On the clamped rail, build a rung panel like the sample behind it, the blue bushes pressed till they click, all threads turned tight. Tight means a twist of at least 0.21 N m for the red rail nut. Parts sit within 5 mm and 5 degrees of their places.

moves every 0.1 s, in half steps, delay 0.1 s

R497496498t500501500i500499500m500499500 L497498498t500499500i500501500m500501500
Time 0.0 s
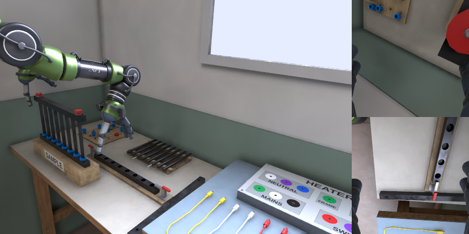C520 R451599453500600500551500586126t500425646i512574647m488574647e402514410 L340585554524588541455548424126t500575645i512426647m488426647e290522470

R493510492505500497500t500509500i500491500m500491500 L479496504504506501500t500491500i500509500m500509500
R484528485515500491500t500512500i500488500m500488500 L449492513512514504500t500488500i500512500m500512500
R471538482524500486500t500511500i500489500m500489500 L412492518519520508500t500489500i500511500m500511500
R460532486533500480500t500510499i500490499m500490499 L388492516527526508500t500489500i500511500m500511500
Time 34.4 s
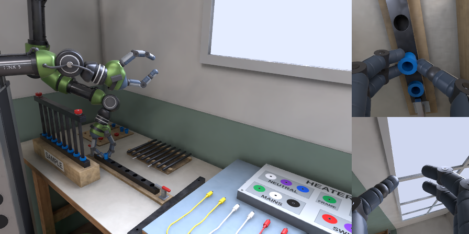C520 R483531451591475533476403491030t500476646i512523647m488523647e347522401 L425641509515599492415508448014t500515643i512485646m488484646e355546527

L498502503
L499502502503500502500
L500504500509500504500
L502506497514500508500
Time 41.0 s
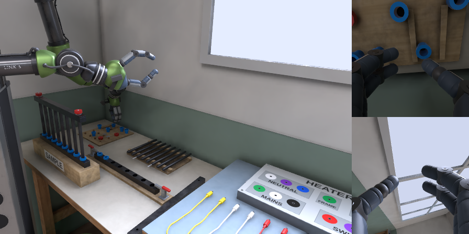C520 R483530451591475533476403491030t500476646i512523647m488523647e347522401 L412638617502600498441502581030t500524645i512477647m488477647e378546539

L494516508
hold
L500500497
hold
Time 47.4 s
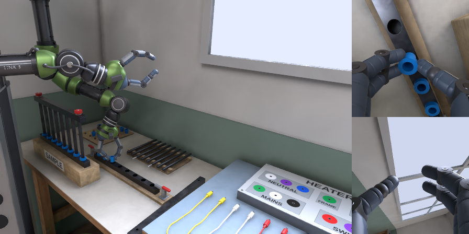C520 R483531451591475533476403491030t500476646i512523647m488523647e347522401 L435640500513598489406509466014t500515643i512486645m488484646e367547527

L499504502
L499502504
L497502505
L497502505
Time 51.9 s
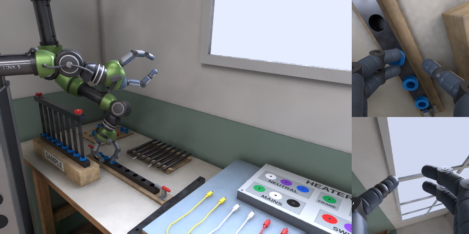C520 R483530451591475533476403491030t500476646i512523647m488523647e347522401 L431641499502600500406502467026t500524645i512480645m488480645e373547525

L495492504498498506500m500491505
L498466510499490504500i500490504m500491504
L505464528499476502500m500492503
L510472541500464500500i500501499m500501499
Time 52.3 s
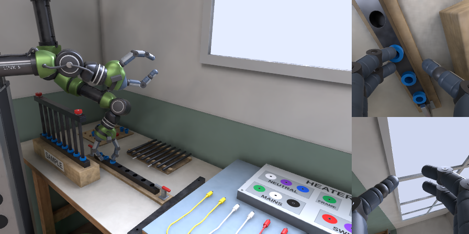C520 R483531450591475533476403491030t500476646i512523647m488523647e347522401 L430638500501600500407501464035t500524645i512472649m488472649e371547526

L507488549501458498500i500505497m500505497
L506494551502454497500
L503498551501454496500i500503498
L502498550501454496500
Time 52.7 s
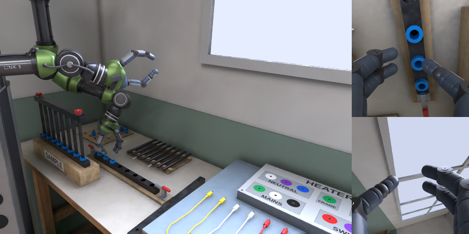C520 R483530451591475533476403491030t500476646i512523647m488523647e347522401 L432636508502600501420502441031t500524645i512476647m488476647e367547527

L502498550502454497500i500501500
L500498549501454498500
L497498547501454498500
L495496545501454498500
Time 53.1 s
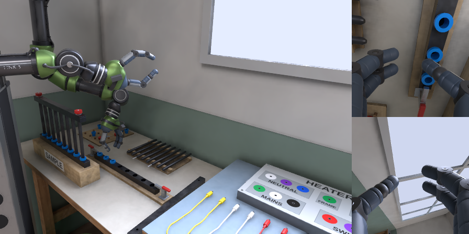C520 R483530451591475533476403491030t500476646i512523647m488523647e347522401 L432635518503600502440503420030t500524645i512477646m488477647e362547526

L493494544501454498500
L492494546500454497500
L491494545500454497500
L489494544500454500500
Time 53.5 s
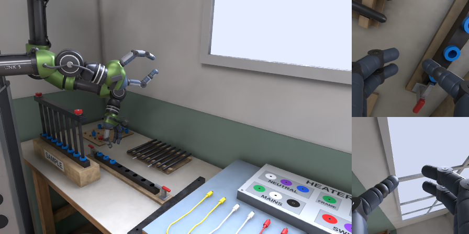C520 R483530451591475533476403491030t500476646i512523647m488523647e347522401 L431634526503600502466503406030t500524645i512477646m488477647e358546524

L490494542500454500500
L490494542500454500500
L490496542500454500500
L493496541500454500500
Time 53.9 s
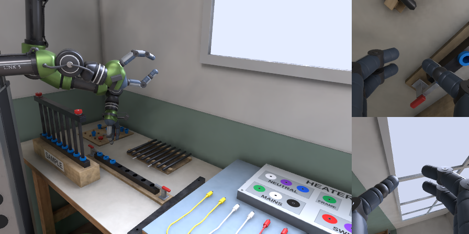C520 R483530451591475533476403491030t500476646i512523647m488523647e347522401 L429633533502600503494503400030t500524645i512477646m488477647e355546521

L495496543500454500500
L493498544500454500500
L495500545502454501500
L497500547502454501500
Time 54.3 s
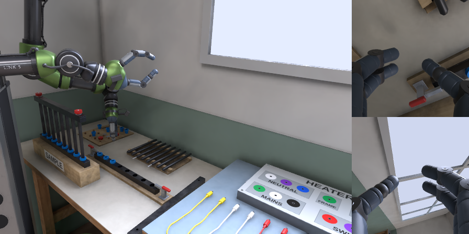C520 R483530451591475533476403491030t500476646i512523647m488523647e347522401 L428633541502600503523502403030t500524645i512477646m488477647e353545518

L498502548502454501500
L500502549502454501500
L500504552502454501500
L501504554500454503500
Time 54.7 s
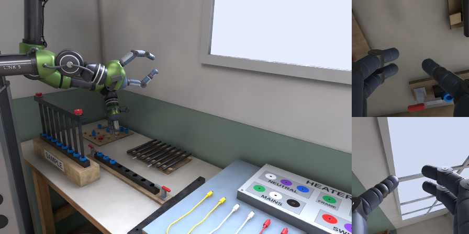C520 R483530451591475533476403491030t500476646i512523647m488523647e347522401 L428633550500600504550503413030t500524645i512477646m488477647e355545516

L501506554500454503500
L501506557502454504500
L503508558503454502500
L503508561503454502500
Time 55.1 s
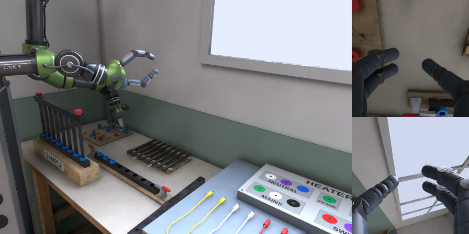C520 R483530451591475533476403491030t500476646i512523647m488523647e347522401 L428634560497600503573505432030t500524645i512477646m488477647e358546516

L504508564502454501500
L504506567502454501500
L503506566502454501500
L501506564502454501500
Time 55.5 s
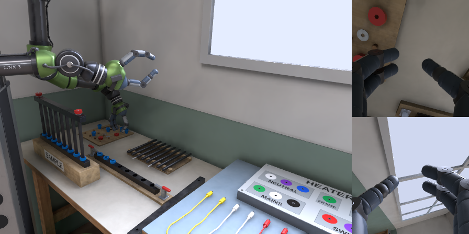C520 R483530451591475533476403491030t500476646i512523647m488523647e347522401 L429636572495600503589506455030t500524645i512477647m488477647e362546519

L500506566502454501500
L497506567501454498500
L496504568501454498500
L493504569502454497500
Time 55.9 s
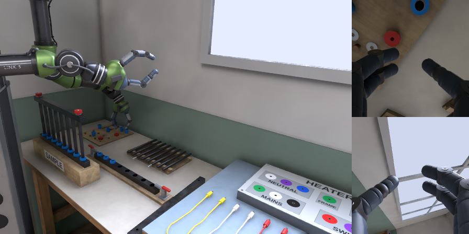C520 R483530451591475533476403491030t500476646i512523647m488523647e347522401 L429637584494600501598506483030t500524645i512477646m488477647e366547523

L492500570502454497500
L491502569501454496500
L489500571501454496500
L488504565501456496500
